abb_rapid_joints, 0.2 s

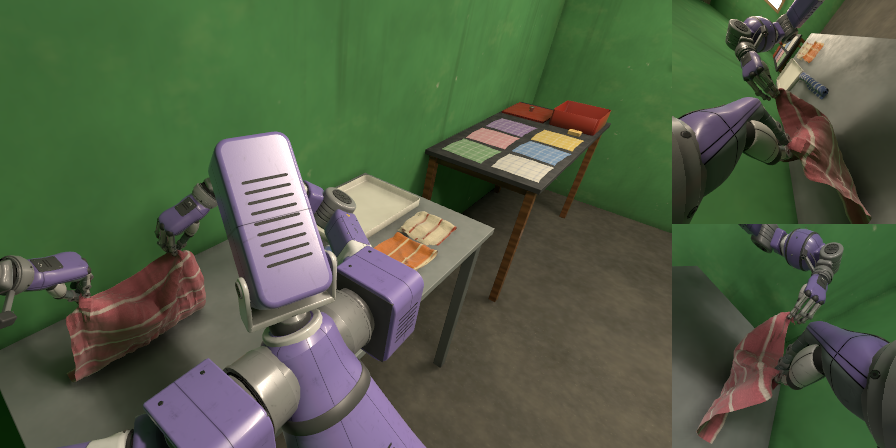R joints 120 40 -62 104 101 -67 -30, 514 -20 1118, 33 17 -93, 0 98 18, 0, tips 15 39 125, 22 49 125, 8 49 126, -12 47 122. L joints 117 61 -57 99 118 -75 -52, 512 185 1119, 33 -16 -93, -1 98 -18, 0, tips 14 -40 125, 23 -50 126, 5 -43 123, -13 -47 122. Torso joints 374. Base. Camera -235 310 1702, 52 -65 -56, -76 -65 5
T_ROB_R: MoveAbsJ [120.5,40.2,-61.8,103.6,101.5,-67.0,-29.6], vmax, fine, tool0;
T_ROB_R: g_MoveTo 0.0;
T_ROB_R: Set_thumb [14.9,39.0,124.7];
T_ROB_R: Set_index [21.6,49.0,124.8];
T_ROB_R: Set_middle [7.9,49.4,125.8];
T_ROB_R: Set_ring [-12.5,47.3,121.8];
T_ROB_L: MoveAbsJ [116.9,60.9,-56.8,99.3,117.6,-75.4,-52.2], vmax, fine, tool0;
T_ROB_L: g_MoveTo 0.0;
T_ROB_L: Set_thumb [14.3,-39.8,124.7];
T_ROB_L: Set_index [22.5,-50.4,125.7];
T_ROB_L: Set_middle [4.9,-43.1,123.4];
T_ROB_L: Set_ring [-12.7,-47.2,121.9];
Set_torso [374.0];
Set_base [0.0,0.0,0.0];

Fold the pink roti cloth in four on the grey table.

T_ROB_R: MoveAbsJ [119.3,41.8,-61.6,107.8,102.2,-67.2,-26.6], vmax, fine, tool0;
T_ROB_R: g_MoveTo 0.5;
T_ROB_R: Set_thumb [18.9,72.7,108.0];
T_ROB_R: Set_index [19.2,32.6,116.4];
T_ROB_R: Set_middle [4.6,38.0,120.0];
T_ROB_R: Set_ring [-12.5,48.0,121.8];
T_ROB_L: MoveAbsJ [115.3,63.6,-56.3,103.5,119.3,-75.4,-50.1], vmax, fine, tool0;
T_ROB_L: Set_thumb [19.4,-72.7,108.1];
T_ROB_L: Set_index [18.1,-29.0,116.0];
T_ROB_L: Set_middle [4.9,-37.5,120.4];
T_ROB_L: Set_ring [-12.7,-47.2,122.0];
